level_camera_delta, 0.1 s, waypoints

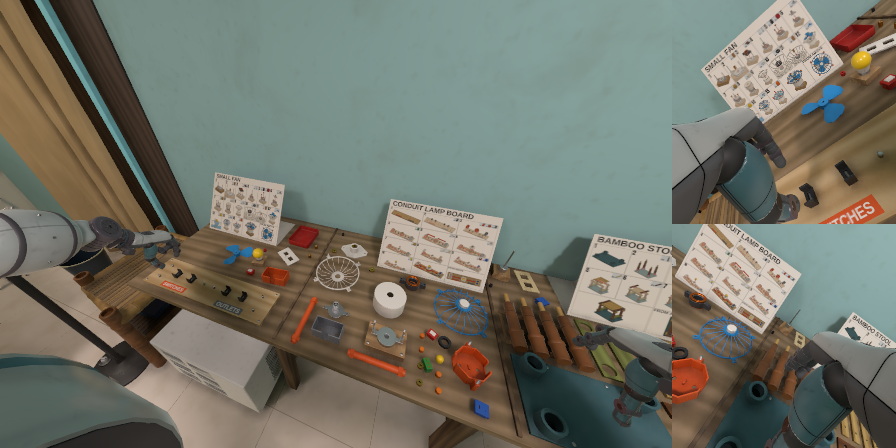R 554 530 187, 1 100 0, 34 0 94, 119, tips 21 -14 152, 30 130 154, 6 130 154. L -659 638 626, -6 100 5, -33 3 -94, 25, tips 21 -26 153, 22 -89 154, 9 -54 92. Base. Camera 1551, 0 60 80, 100 0 0

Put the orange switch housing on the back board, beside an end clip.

R501499500500501500500t500500500i500500500m500500500 L500501500500500500518t500516503i502485503m499497524 B500500500
